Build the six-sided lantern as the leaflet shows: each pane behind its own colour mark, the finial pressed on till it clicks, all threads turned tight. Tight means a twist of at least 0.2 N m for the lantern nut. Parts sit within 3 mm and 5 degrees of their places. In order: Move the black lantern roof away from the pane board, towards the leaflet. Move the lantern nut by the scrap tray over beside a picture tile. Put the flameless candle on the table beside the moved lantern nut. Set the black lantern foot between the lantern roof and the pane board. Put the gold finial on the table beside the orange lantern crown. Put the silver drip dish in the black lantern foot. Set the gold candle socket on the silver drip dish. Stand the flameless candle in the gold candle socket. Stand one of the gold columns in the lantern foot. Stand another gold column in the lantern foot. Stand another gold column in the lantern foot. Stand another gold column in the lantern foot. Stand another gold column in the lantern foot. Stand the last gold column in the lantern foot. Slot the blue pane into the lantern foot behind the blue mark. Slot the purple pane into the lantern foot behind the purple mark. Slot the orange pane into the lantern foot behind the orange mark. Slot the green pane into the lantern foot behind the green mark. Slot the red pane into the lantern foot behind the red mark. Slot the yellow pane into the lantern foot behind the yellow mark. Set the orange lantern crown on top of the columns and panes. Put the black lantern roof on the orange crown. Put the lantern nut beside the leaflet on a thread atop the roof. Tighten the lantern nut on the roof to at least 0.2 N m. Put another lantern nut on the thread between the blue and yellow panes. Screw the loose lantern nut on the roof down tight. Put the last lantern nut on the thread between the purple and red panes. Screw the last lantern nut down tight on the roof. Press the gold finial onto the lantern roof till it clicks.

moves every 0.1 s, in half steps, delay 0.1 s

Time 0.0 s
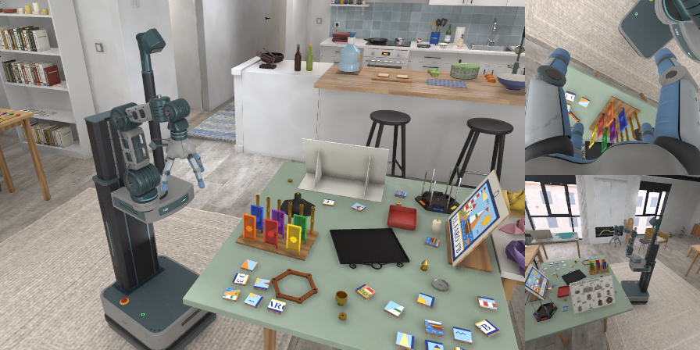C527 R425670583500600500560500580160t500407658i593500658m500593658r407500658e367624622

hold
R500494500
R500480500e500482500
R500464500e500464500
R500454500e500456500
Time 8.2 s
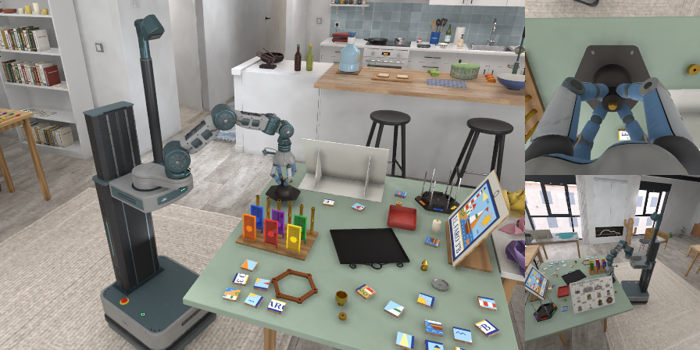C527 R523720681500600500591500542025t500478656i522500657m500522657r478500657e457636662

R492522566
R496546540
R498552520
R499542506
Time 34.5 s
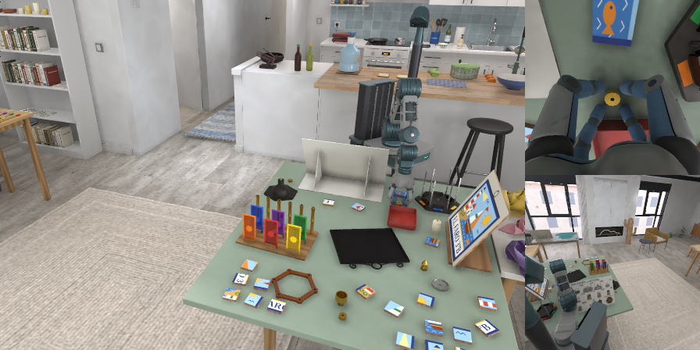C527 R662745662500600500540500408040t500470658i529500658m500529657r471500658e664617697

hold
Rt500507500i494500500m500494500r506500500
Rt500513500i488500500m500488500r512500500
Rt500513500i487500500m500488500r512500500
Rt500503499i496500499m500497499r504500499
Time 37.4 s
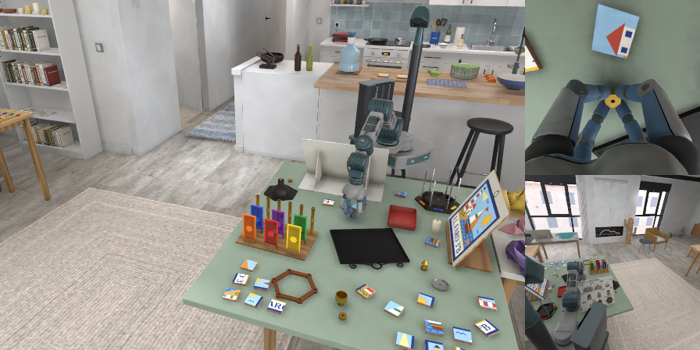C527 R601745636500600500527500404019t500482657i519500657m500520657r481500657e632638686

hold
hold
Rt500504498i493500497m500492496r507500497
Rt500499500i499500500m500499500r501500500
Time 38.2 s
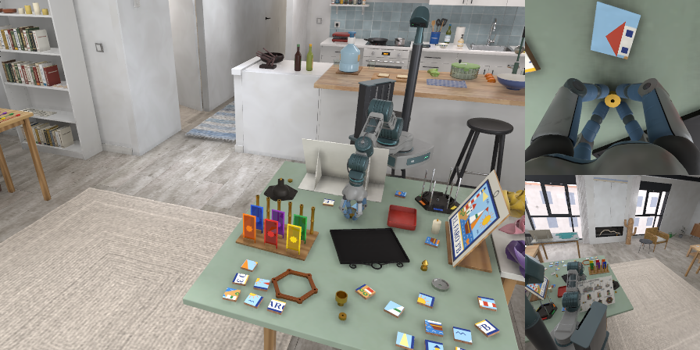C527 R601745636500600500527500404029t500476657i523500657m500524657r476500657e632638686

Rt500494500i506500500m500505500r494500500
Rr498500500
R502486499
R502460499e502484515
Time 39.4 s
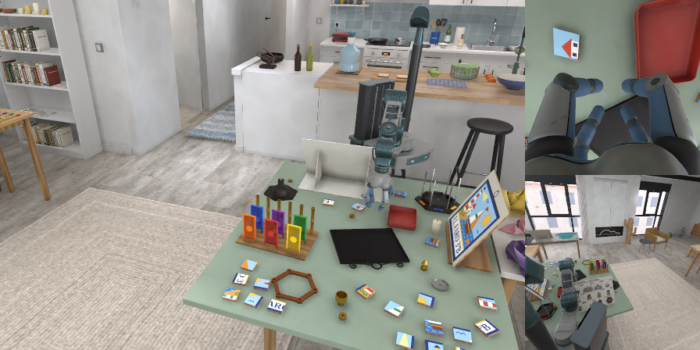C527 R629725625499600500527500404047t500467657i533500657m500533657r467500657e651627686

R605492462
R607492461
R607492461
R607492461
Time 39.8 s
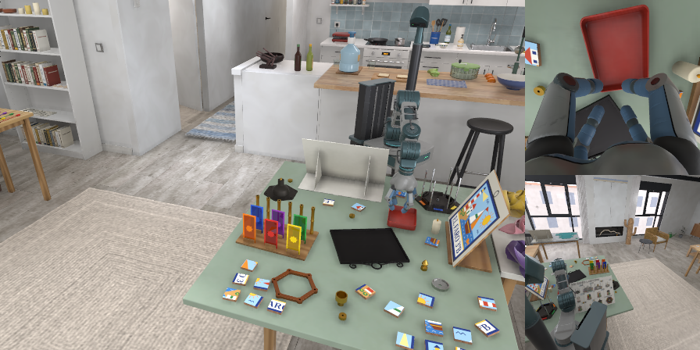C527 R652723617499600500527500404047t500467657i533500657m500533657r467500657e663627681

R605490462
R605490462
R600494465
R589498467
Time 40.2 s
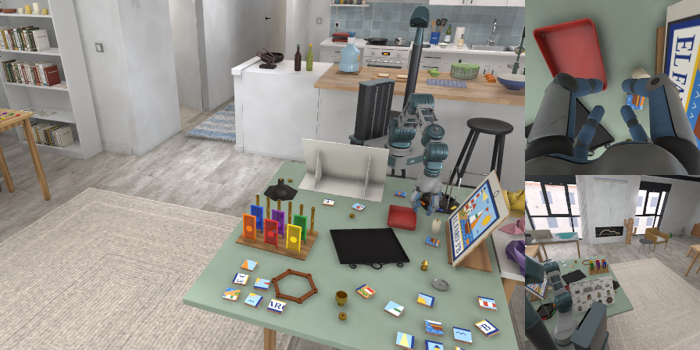C527 R674721609499600500527500404047t500467657i533500657m500533657r467500657e675630676

R567508475
R540522486
R518524494
R503514498
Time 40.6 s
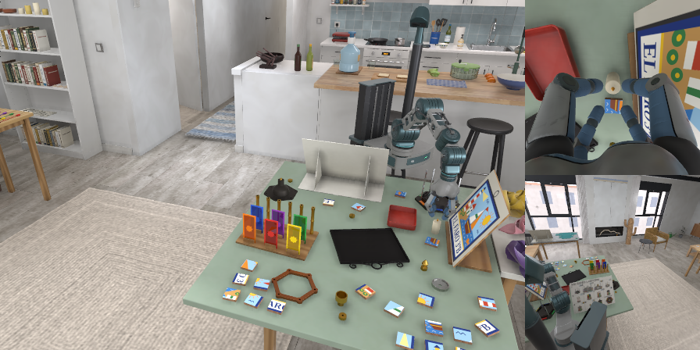C527 R684725605499600500527501404047t500467657i533500657m500533657r467500657e681633672

hold
hold
hold
R499514503
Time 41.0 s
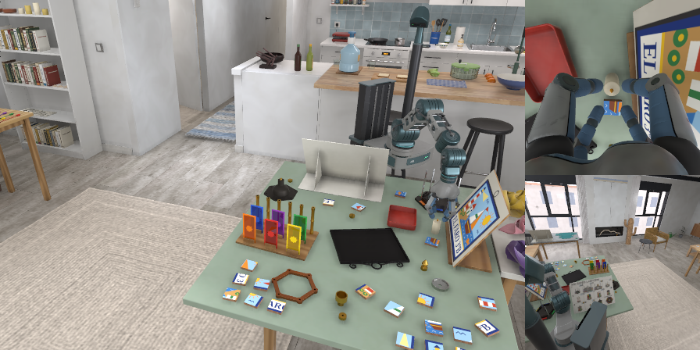C527 R684725605500600500527500404047t500467657i533500657m500533657r467500657e681633672

R499530505
R499540503
R499540503
R501536502
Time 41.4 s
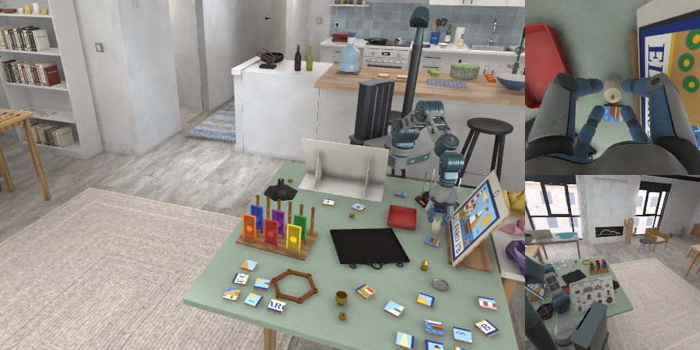C527 R684733606500600500527500404047t500467657i533500657m500533657r467500657e681636671

R500528500e492514493
R500516500e491512496
Re496504500
hold
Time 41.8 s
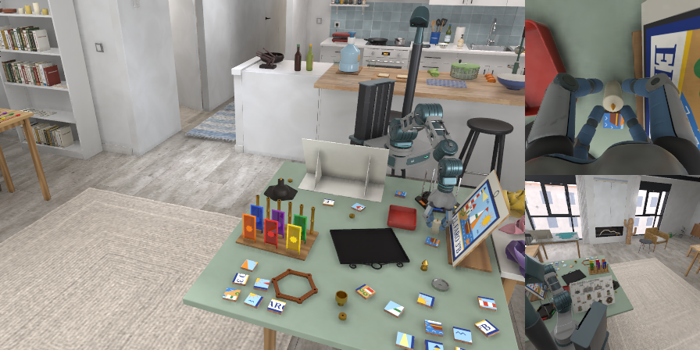C527 R684737606500600500527500404047t500467657i533500657m500533657r467500657e680638670

hold
Rt500505500i494500500m500494500r505500500
Rt500511500i488500500m500488500r512500500
Rt500511500i488500500m500488500
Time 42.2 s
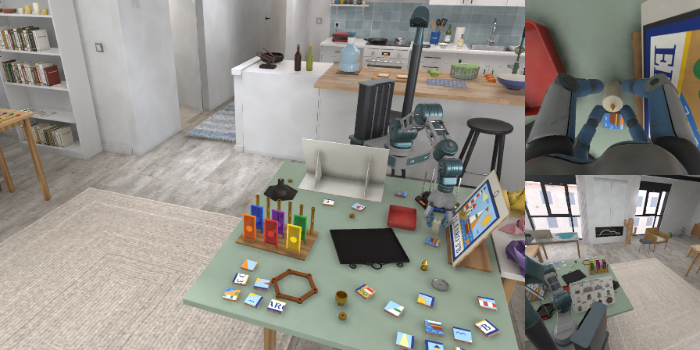C527 R684737606500600500527500404037t500472657i528500658m500528658r471500657e680638670

Rt500511500i488500500m500488500r512500500
Rt500501499i497500498m500497498r503500498
Rt500505497i491500495m500490495r509500495
Rt500509494i484500490m500484490r516500491
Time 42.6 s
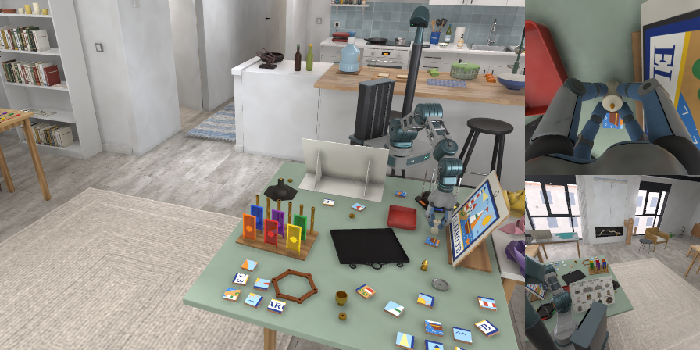C527 R684737606500600500527500404028t500476658i523500658m500524658r476500658e680638670

Rt500511495i483500491m500483491r517500491
hold
Rt500509496r516500492
R500494500
R497476502
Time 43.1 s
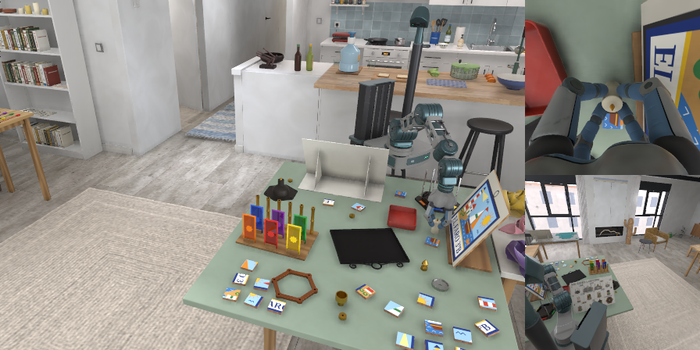C527 R684737606500600500527500404026t500477656i522500657m500522657r477500657e680637670

R489458504
R467456510
R443466517500498500500
R419482524
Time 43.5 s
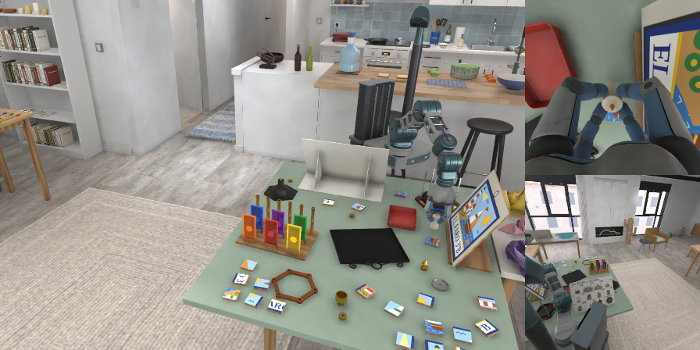C527 R679729608499600500528500404026t500477656i522500657m500522657r477500657e676633674

R406494529502496499500
R400498531502496499500
R398500532500496500500
R400500531500496500500
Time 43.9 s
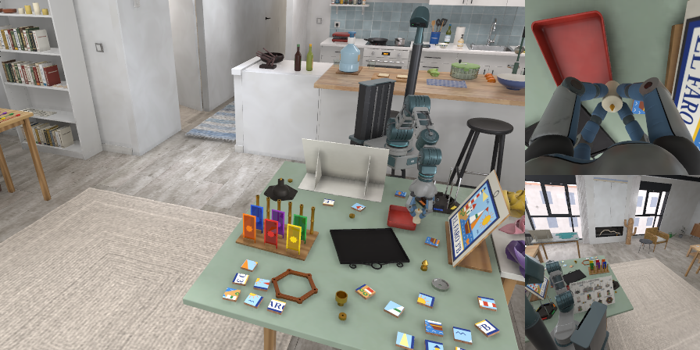C527 R662728613500600500530500405026t500477656i522500657m500522657r477500657e667630677

R400500531500496500500
R400498531500496500500
R398498532501496502500
R400496531501496502500
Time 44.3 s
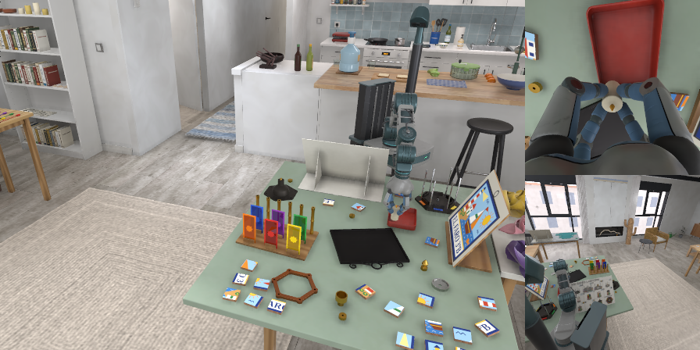C527 R638727620500600500533500406026t500477656i522500657m500522657r477500657e653629683

R400492531500496500500
R400488531500496500500
R400486531500496500500
R401484530500496500500
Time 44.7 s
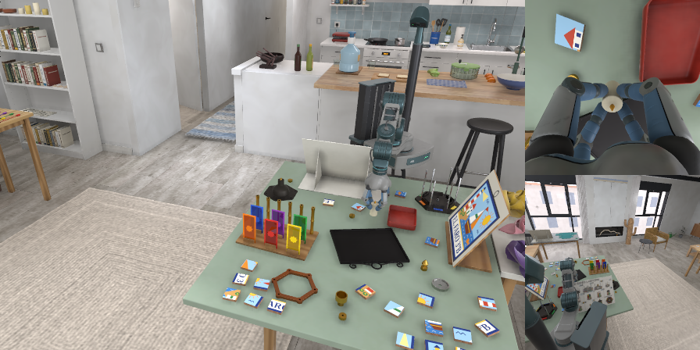C527 R616726627500600500536500407026t500477656i522500657m500522657r477500657e642631687

R400484531
R401488530501496502500
R408498528
R424524524500498500500
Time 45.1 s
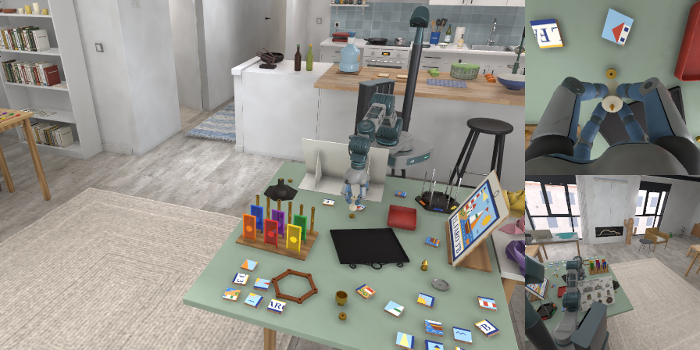C527 R595723633500600500539500408026t500477656i522500657m500522657r477500657e631635690

R441546518
R467556510
R486554504
R498540501
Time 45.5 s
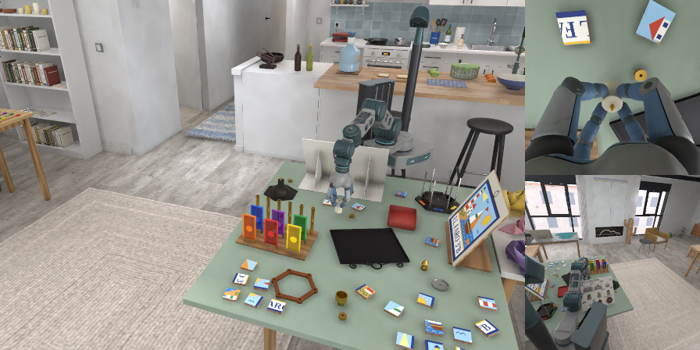C527 R584733637501600501540500408026t500477656i522500657m500522657r477500657e624641689

R500524500
hold
hold
R500500500
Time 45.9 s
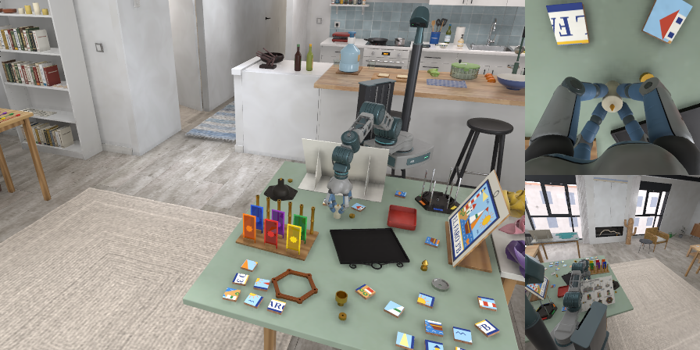C527 R584737637500600500540500408026t500477656i522500657m500522657r477500657e624642689

hold
Rt500507496i488500494m500488494r512500494
Rt500502499i496500498m500496498r504500498
Rt500499500i501500500m500501500r499500500
Rt500497500i503500500m500503500r497500500
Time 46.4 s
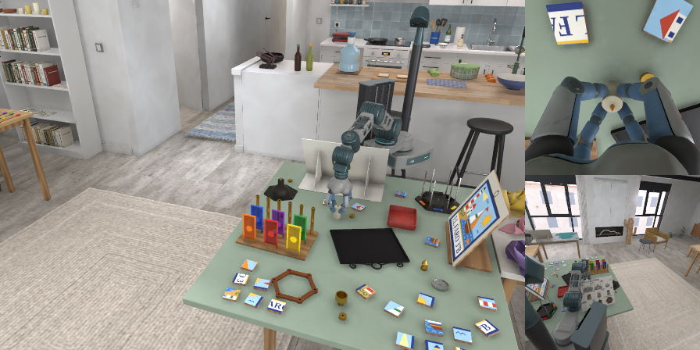C527 R584737637500600500540500408028t500476656i523500657m500524657r476500657e624643689

Rt500495500i505500500m500505500r495500500
Rt500491501i510500500m500510500r491500500
Rt500493501i508500500m500508500
hold
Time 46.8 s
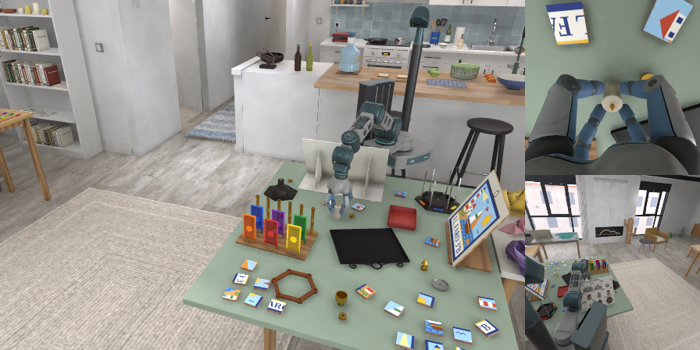C527 R584737637500600500540500408045t500468657i532500657m500532657r468500657e624643689

R500496500
R500476500
R503448501
R505420501
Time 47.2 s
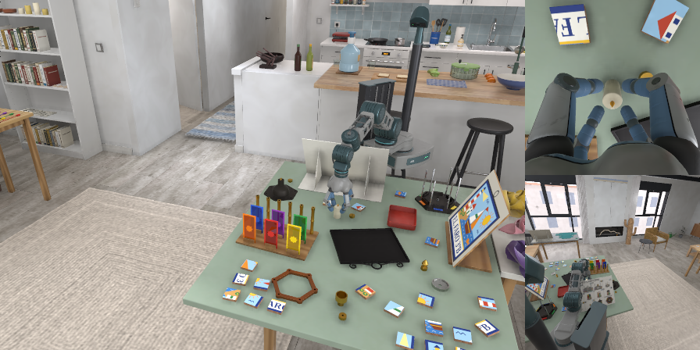C527 R584732637500600500540500408047t500467657i533500657m500533657r466500657e625640690

R514404504t500493500i507500500m500507500r493500500
R529400506500498500500t500481500i519500500m500519500r482500500e524452530
R545404511t500471500i529500500m500529500r471500500
R560414516t500465500i535500500m500535500r465500500
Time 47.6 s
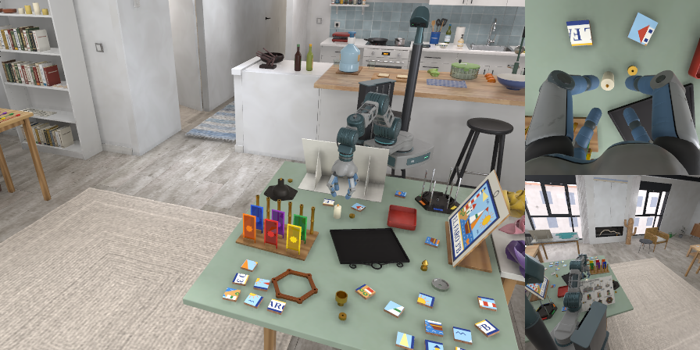C527 R590711638500600500540500409082t500449658i550500657m500550657r451500657e631630696

R572424516t500466500i538500500m500538500r462500500
R579428517t500470500i529500501m500529501r471500501
R581428520i518500500m500519500r482500500
R583430519i510500499m500510499r489500499
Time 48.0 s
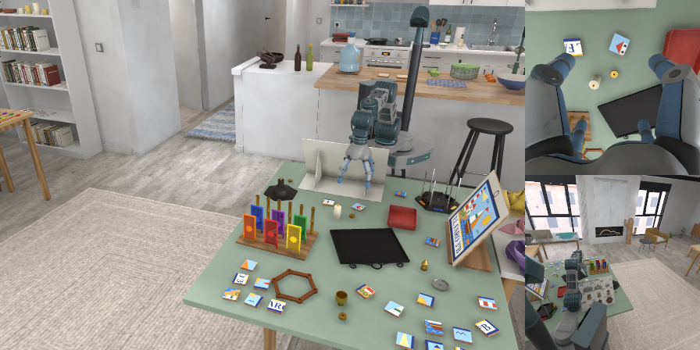C527 R605695642499600499540500409160t500408658i588500658m500588659r412500658e642619704

R583430519m500505499
R583432519502498499500
R584434518
R590442519i501500500
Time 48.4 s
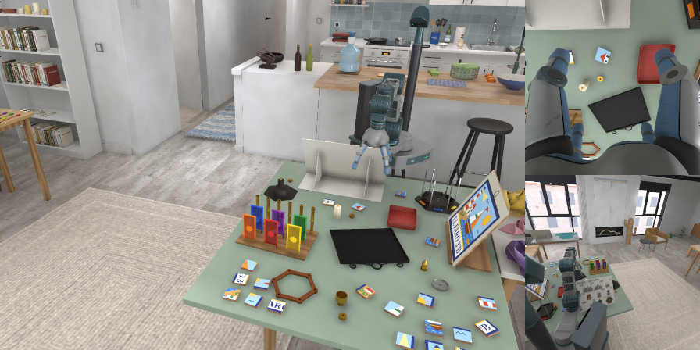C527 R623680646499600499541500409160t500407658i593500657m500593658r406500657e653613712

R595452521
R599468523
R604482523502498499500
R606496524
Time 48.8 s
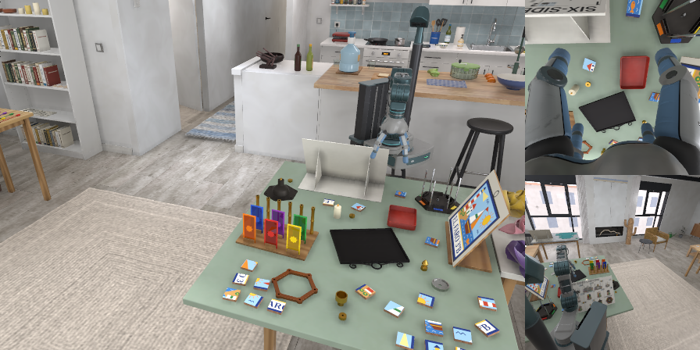C527 R644673651499600499541500409160t500407658i594500657m500593658r406500657e663610721

R606504524
R606512524e525500534
R604518523501498497500
R601526522
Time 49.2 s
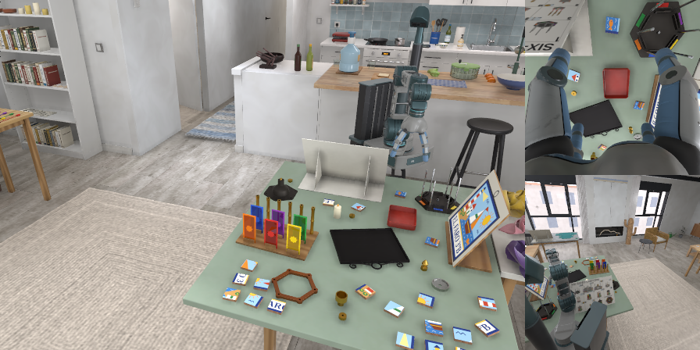C527 R666675656499600499542500409160t500407658i594500657m500593658r406500657e670609729

R601534522
R598542522
R595546524
R594548522
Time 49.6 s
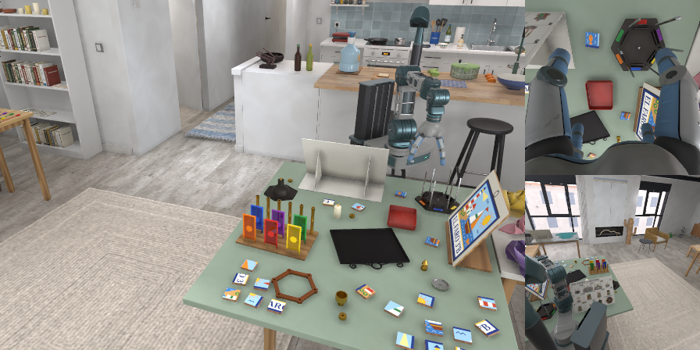C527 R687684661500600500542500409160t500407658i594500657m500593658r406500657e674610732

R594548522
R591544521500498500500
R581542520
R556540513
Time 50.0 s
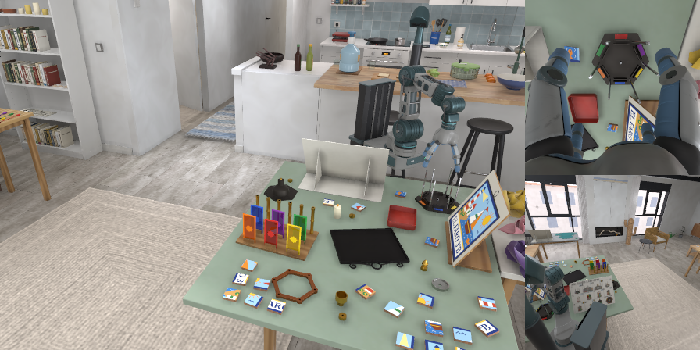C527 R707694665499600500543500410160t500407658i594500657m500593658r406500657e680610730

R529536506
R510522501
hold
hold
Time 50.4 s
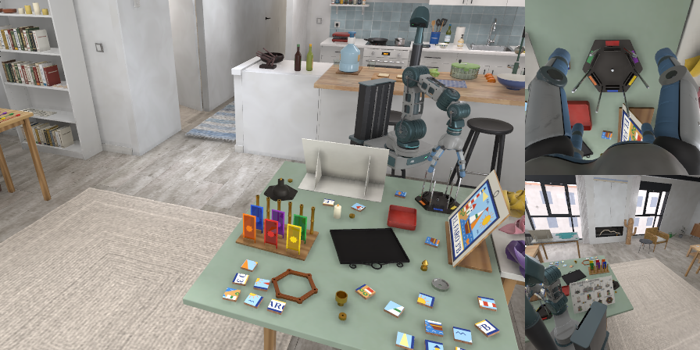C527 R711699666499600500543500410160t500407658i594500657m500593658r406500657e682610728

hold
R497522499
R496546500
R497562499
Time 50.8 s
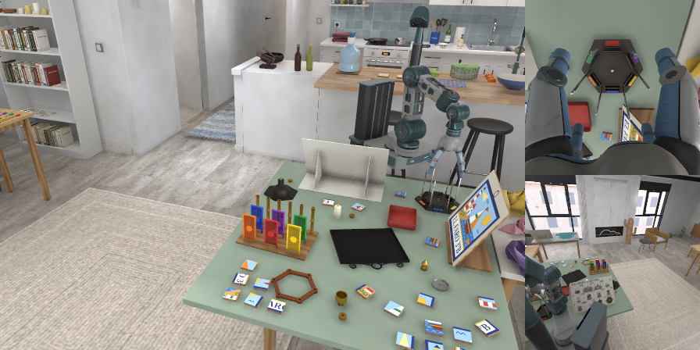C527 R710703666500600500543500410160t500407658i594500657m500593658r406500657e682609726

R500570500
R500576500499498498500
R500576500
R498576501
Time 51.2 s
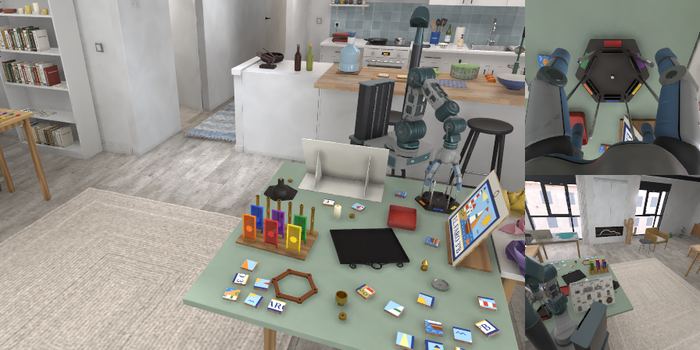C527 R710719666500600500543500410160t500407658i594500657m500593658r406500657e686609718

R501574502
R500574500
R500572500
R500562500
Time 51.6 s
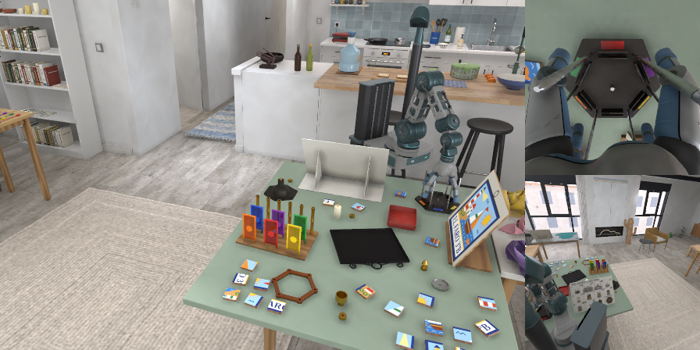C527 R710734666500600500544500410160t500407658i594500657m500593658r406500657e691611708

R500546500
R498524501
R498508501
hold
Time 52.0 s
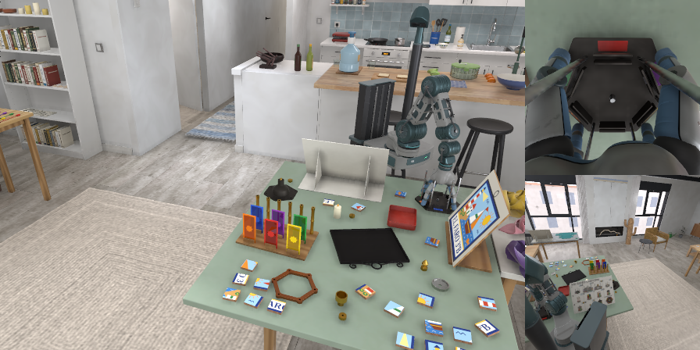C527 R710742666500600500544500410160t500407658i594500657m500593658r406500657e695614699

hold
Rt500506499i494500500m500494500r506500500
Rt500512499i488500500m500488500r512500500
Ri488500500m500489500r512500500
Rt500507500i489500500m500489500r511500500
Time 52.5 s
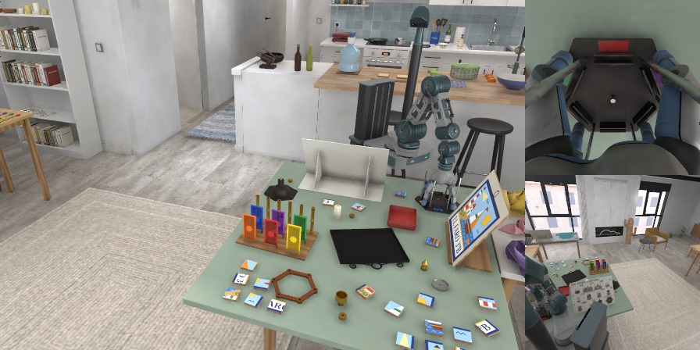C527 R710742666500600500544500410150t500416657i585500658m500585658r414500658e695614699

Rt500505500i501500500m500502500r501500500
Rt500511502i486500503m500485503r514500503
Rt500521502i468500503m500467503r532500503
Rt500528502i455500501m500454501r544500501
Ri458500501m500456501r542500501
Rt500526502i460500501m500459501r540500501
R502498499t500525502i462500502m500461502r538500502
Rt500524502m500462502r537500502
Ri463500502
Rt500523502r536501502
hold
Rt500526502i459501501m500458501r540501501
Rt500528501i456501500m500455500r544501500
Rt500529501i455501500m500454500r544501500
R500492500i455501500r544501500
R500486500i455501500r545501500
